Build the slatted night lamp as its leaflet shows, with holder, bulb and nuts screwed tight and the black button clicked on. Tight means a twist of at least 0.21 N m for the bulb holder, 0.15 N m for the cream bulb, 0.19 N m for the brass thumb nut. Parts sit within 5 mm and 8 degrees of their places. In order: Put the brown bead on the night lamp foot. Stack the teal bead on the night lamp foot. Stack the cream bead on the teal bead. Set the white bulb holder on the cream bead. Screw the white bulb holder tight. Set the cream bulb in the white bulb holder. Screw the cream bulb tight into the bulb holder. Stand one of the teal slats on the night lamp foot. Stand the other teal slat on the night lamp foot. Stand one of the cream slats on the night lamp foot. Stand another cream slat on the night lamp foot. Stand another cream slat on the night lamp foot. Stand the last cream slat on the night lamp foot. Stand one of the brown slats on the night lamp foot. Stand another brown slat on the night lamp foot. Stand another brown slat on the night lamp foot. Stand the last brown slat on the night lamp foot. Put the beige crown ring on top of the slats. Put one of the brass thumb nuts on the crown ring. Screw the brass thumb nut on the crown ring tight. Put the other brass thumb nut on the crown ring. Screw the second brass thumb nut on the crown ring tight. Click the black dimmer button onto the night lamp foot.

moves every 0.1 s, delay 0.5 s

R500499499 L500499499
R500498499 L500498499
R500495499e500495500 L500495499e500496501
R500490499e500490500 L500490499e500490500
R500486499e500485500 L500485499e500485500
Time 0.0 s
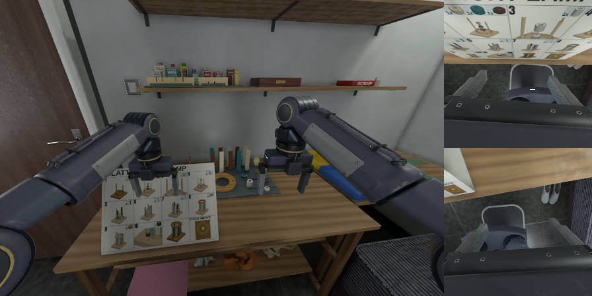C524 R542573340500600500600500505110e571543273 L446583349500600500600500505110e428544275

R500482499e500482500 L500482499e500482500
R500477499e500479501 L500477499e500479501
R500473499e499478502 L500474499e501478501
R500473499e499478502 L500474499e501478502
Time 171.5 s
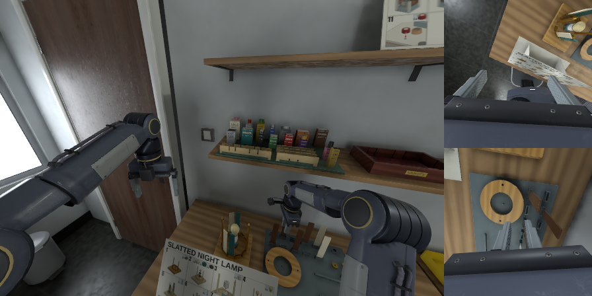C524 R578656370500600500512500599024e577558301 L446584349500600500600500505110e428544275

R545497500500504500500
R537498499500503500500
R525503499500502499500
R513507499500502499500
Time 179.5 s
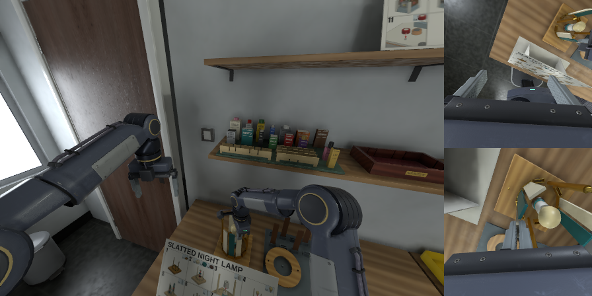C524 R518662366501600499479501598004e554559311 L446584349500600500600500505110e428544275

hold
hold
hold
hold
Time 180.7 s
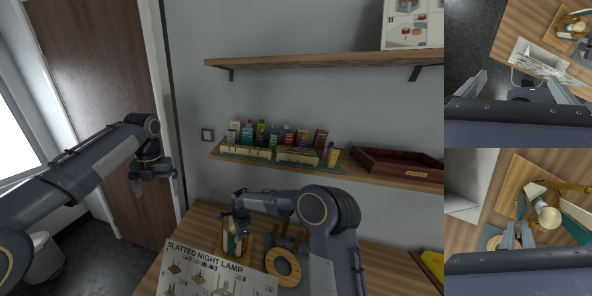C524 R518662366500600500479500598018e553559311 L446584349500600500600500505110e428544275

R508470498500502500507
R520471497500503500500
R535478495500505500500
R547487493500506500500
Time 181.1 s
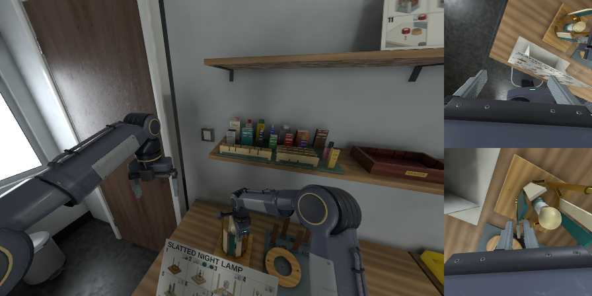C524 R518661366500600500479500598017e554559311 L446584349500600500600500505110e428544275

R554496492500506500500
R555503492500506500500
R557507492500507500500
R558509492500507500500
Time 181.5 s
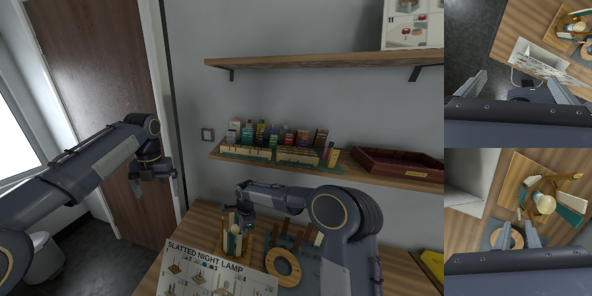C524 R526650365500600500483500599024e559554304 L446584349500600500600500505110e428544275

R557510493500506500500
R556510494500506500500
R555510493500507499500
R556510492500507499500
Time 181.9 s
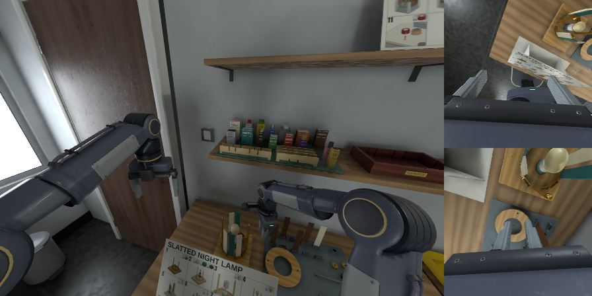C524 R549650362500600500493500600024e569552297 L446584349500600500600500505110e428544275

R555510492500507500500
R556510493500507500500
R556509497500506500500
R554506504500506500500
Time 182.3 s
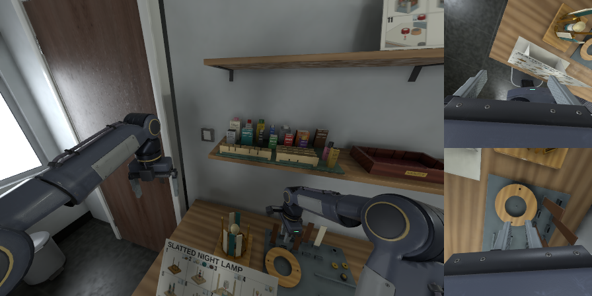C524 R573655360500600500502500600024e577553294 L446584349500600500600500505110e428544275

R556504509500506499500
R555503513501506499500
R552503516501506500500e514525519
R552502518500506500500
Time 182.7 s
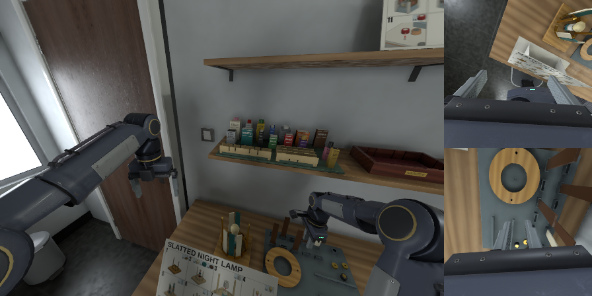C524 R597659358499600500512500599024e584556294 L446584349500600500600500505110e428544275

R546500520500506499500
R537497520500506499500
R520494521501505499500
R503491522501503499500
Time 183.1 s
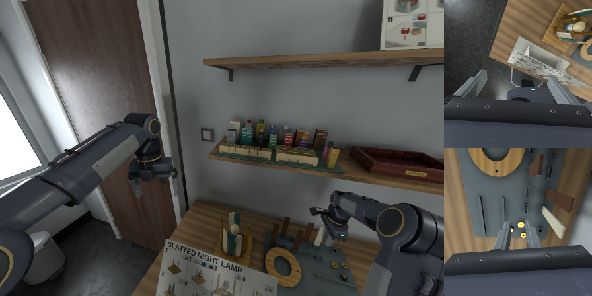C524 R620661363499600500521500598024e591565300 L446584349500600500600500505110e428544275

R487489522501502500500
R475489519500501500500
R473494514
R480502507
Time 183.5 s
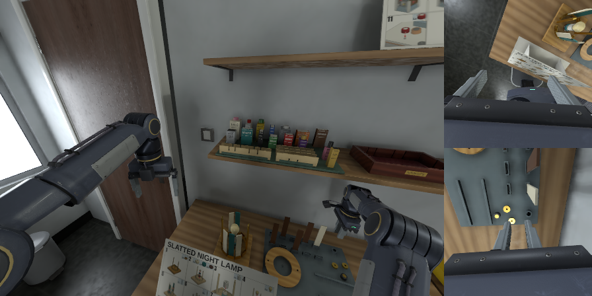C524 R636660372500600500529500596024e595577308 L446584349500600500600500505110e427544275

R489505502
hold
hold
R499499499
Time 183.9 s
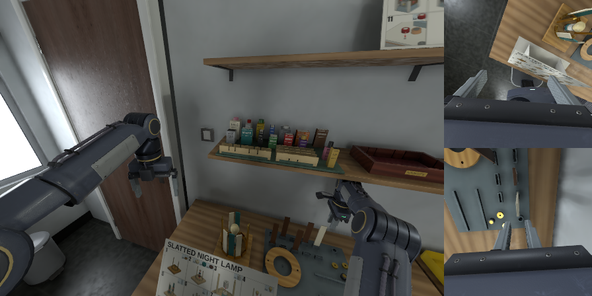C524 R628657380500600500530500595024e592579313 L446584349500600500600500505110e428544275

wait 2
R499509499
R499518499
R499519499500499500500
R499513499500499500476
R499507499
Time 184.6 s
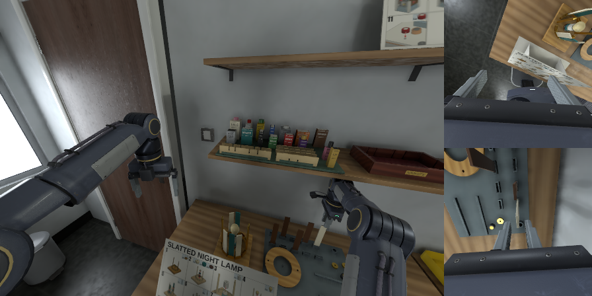C524 R625658381500600500530500595024e591579313 L446584349500600500600500505110e428544275

hold
hold
R499499499
hold
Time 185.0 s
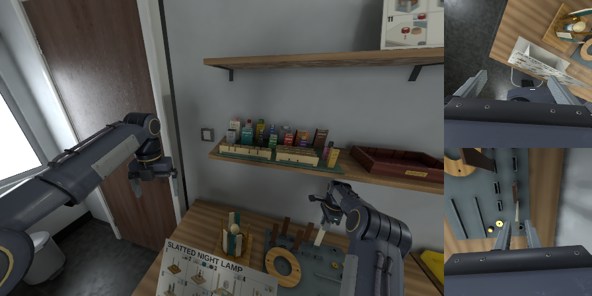C524 R625665381500600500529500596024e592581315 L446584349500600500600500505110e428544275

hold
hold
hold
R499486499
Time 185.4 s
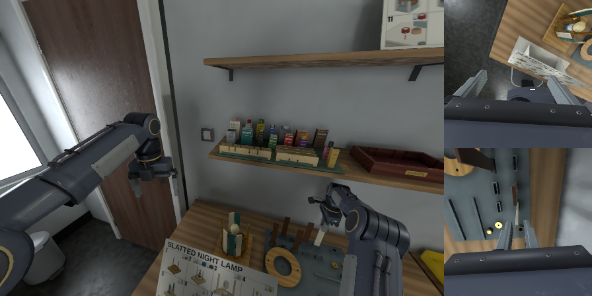C524 R625666381500600500529500596005e592582315 L446584349500600500600500505110e428544275

R501475498
R508475495501501500500
R516486491500503500500
R521494483500504500500
R520498475500504500500
